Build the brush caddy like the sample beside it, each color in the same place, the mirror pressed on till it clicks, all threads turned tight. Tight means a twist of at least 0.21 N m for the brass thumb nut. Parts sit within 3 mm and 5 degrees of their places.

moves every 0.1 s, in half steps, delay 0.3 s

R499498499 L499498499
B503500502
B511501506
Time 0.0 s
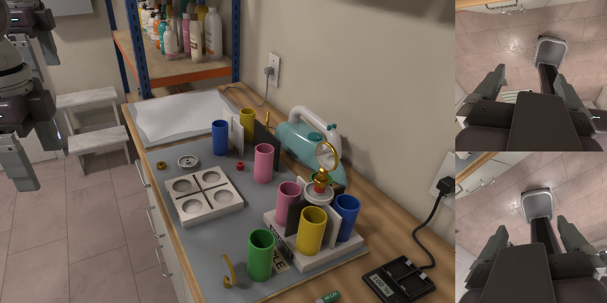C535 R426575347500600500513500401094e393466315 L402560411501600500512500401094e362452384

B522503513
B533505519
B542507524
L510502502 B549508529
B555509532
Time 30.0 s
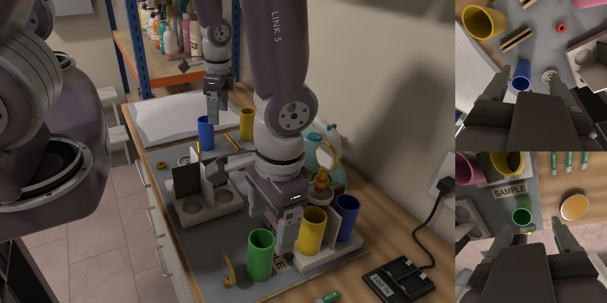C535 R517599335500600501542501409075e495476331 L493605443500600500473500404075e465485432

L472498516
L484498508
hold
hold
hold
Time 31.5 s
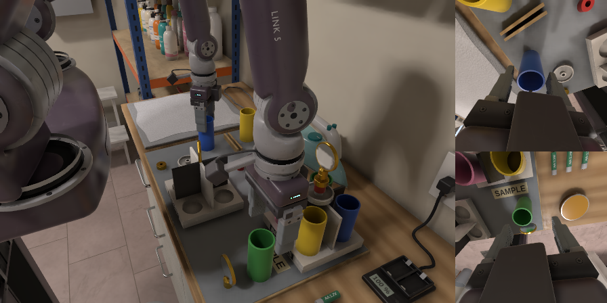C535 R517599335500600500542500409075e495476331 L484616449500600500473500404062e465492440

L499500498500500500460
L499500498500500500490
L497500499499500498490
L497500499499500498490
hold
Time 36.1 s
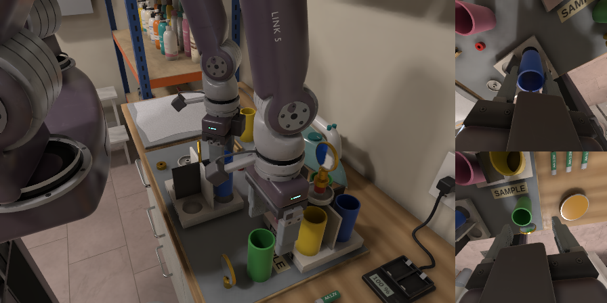C535 R517599335500600501542501409075e495476331 L497604386500600500465500406047e468484393

L497508499
L496506502
L496502502
hold
hold
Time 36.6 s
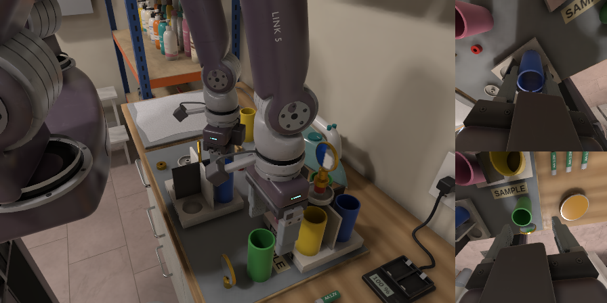C535 R517599335500600501542501409075e495476331 L497610387500600500465500406047e471488393

L498502501
L498506501
hold
L496500502500500500510
L496500500500500500505
hold
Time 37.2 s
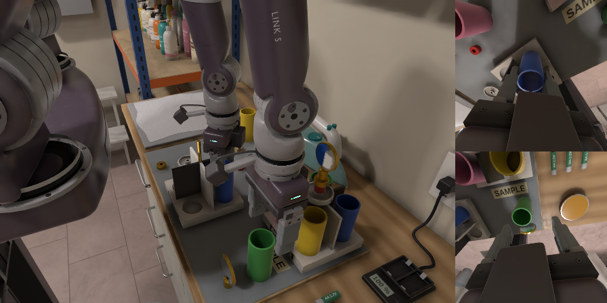C535 R517599335500600501542501409075e495476331 L497611387500600500465500406047e471490393

hold
R496500502500500500494 L498496501
R492514511 L498490501
R490532521500500500494 L496480502
R488546524 L496472502
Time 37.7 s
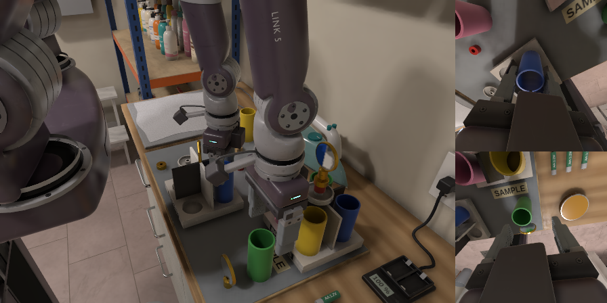C535 R517599335500600501542501409075e495476331 L497612387500600500465500406052e471490393

R487550522 L499468503
R492546515499500498500 L500464509
R494538505 L501462520500500500503
R496524502 L506474538
R498510501500500500460 L511492557500500500503
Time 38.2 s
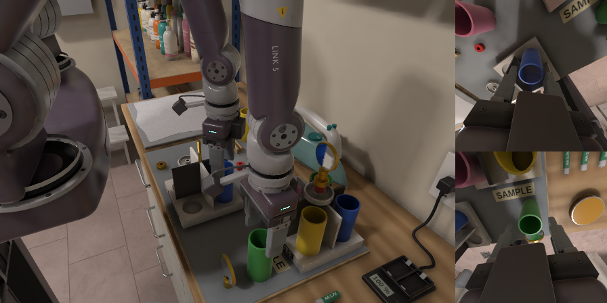C535 R515610340499600500542500409063e500484336 L497605387500600500465500406052e469485393

R498504501500500500460 L517502577
R498500501500500500460 L519504591500500500504
R498500501500500500490 L520504597
R498500501499500498490 L521504599502500499503
R498500501501500497490 L520504597
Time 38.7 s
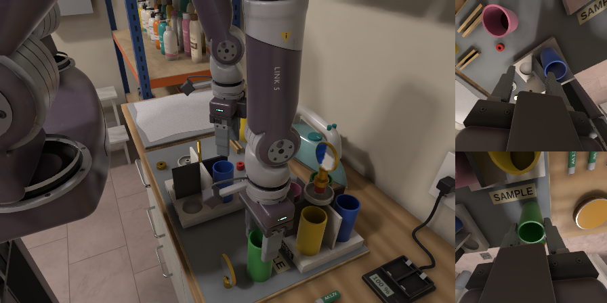C535 R515615340500600500542500409047e503490337 L501601402500600499465500406062e468482402

L520504597502500499503
L521504599
R498500501500500500500 L523506598501500502504
L523506598
L522504596502500499500
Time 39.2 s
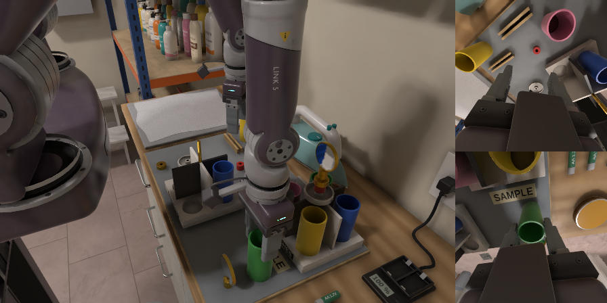C535 R515615340500600500542500409047e503490337 L508603429500600499465500406068e470487420

L518502585
L515502569502498499503
L509502549
L506500530
L502500513
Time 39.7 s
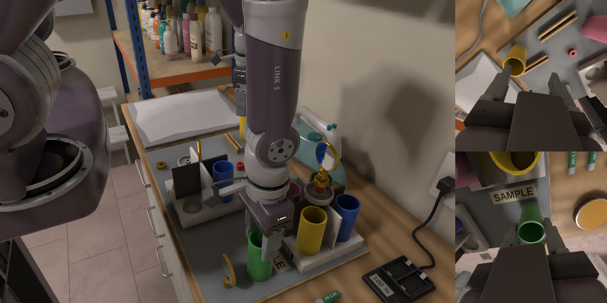C535 R515615340500600500542500409047e503490337 L514604454500600499465499406075e470495435

L499498503
hold
hold
hold
hold
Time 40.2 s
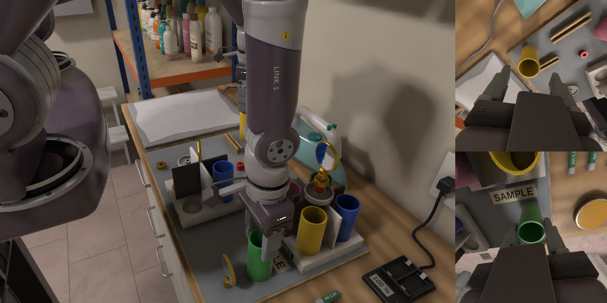C535 R515615340500600500542500409047e503490337 L515604460500600500465500406075e470499439

L499498498
hold
L499500498
hold
hold
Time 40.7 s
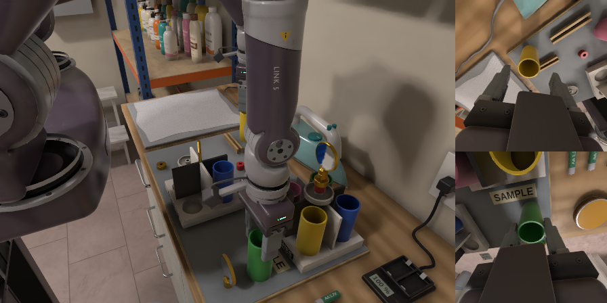C535 R515615340500600500542500409047e503490337 L515604460500600500465500406075e470499439

hold
R497484499
R498466501
R496444505500498500500
R491428513500494500500
